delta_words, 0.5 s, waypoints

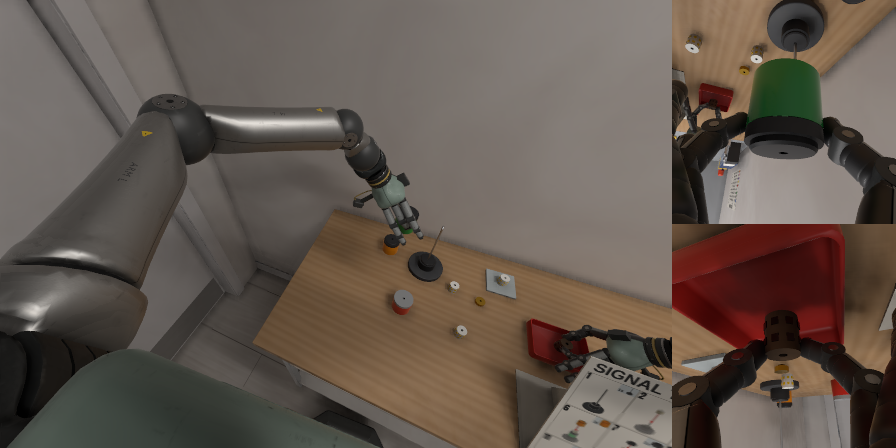R 624 721 219, -46 82 35, -61 0 -79, 21, tips 0 -21 145, 23 85 143, 0 18 146, -23 89 140. L 191 493 484, 57 82 -2, 4 -1 100, 51, tips 0 36 145, 23 -78 145, 0 -33 146, -23 -77 145. Base. Camera 777, 0 74 68, 100 0 0

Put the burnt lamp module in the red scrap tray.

R right 4 down 19 cw 1 open 1t500499500i500500500m500501501r500500500 L right 0 close 15t500480495i500500500m500531490r500500500 B500500500
